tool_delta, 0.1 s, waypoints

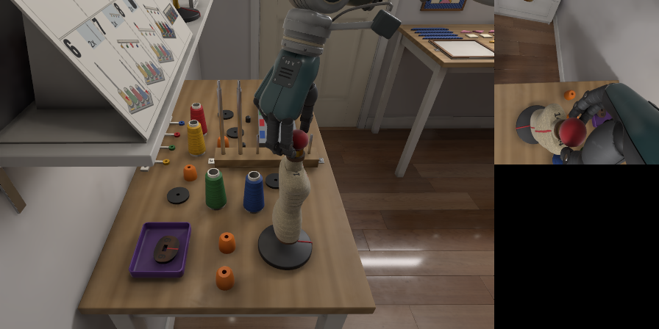R 79 297 430, 19 95 25, -60 31 -73, 36, tips 14 22 124, 24 75 125, 6 72 126, -10 43 56, -22 41 51. Base. Camera 591, 0 63 77, 100 1 0

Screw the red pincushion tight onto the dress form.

R500503499500482446508t500495500i500502500m500505500r500498505l500498505 B500500500
